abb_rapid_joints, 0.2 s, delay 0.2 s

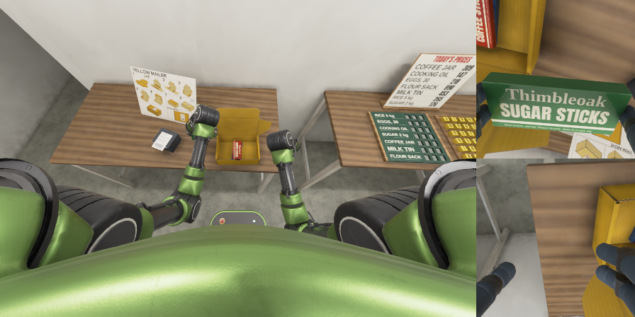R joints -13 -8 124 -44 -101 -85, 463 -222 198, 35 0 -94, -1 100 0, 77, tips 0 -47 145, 12 46 147, -12 46 147. L joints -15 8 110 -43 -109 -79, 547 182 214, 35 -3 -94, -12 99 -7, 121, tips 0 70 146, 12 -68 147, -12 -68 147. Torso joints 708. Base. Head 0 66. Camera 92 0 910, 41 0 -91, 0 -100 0
T_ROB_R: MoveAbsJ [-12.9,-7.9,123.6,-44.4,-101.4,-85.3], vmax, fine, tool0;
T_ROB_R: g_MoveTo 76.5;
T_ROB_R: Set_thumb [0.0,-47.5,145.4];
T_ROB_R: Set_index [11.5,46.2,146.7];
T_ROB_R: Set_middle [-11.5,46.1,146.6];
T_ROB_L: MoveAbsJ [-14.6,7.9,109.8,-43.1,-109.3,-78.7], vmax, fine, tool0;
T_ROB_L: g_MoveTo 120.8;
T_ROB_L: Set_thumb [0.0,69.5,146.1];
T_ROB_L: Set_index [11.5,-68.4,147.4];
T_ROB_L: Set_middle [-11.5,-68.2,147.2];
Set_torso [708.0];
Set_base [0.0,0.0,0.0];
Set_head [0.0,66.0];

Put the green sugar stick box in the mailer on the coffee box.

T_ROB_R: g_MoveTo 77.4;
T_ROB_R: Set_thumb [0.0,-47.7,145.4];
T_ROB_R: Set_index [11.5,46.9,146.6];
T_ROB_R: Set_middle [-11.5,46.9,146.6];
T_ROB_L: MoveAbsJ [-28.0,10.6,99.2,-42.7,-109.1,-68.6], vmax, fine, tool0;
T_ROB_L: g_MoveTo 106.2;
T_ROB_L: Set_thumb [0.0,62.1,148.3];
T_ROB_L: Set_index [11.5,-61.3,149.5];
T_ROB_L: Set_middle [-11.5,-62.2,148.8];
Set_base [0.3,0.2,0.0];
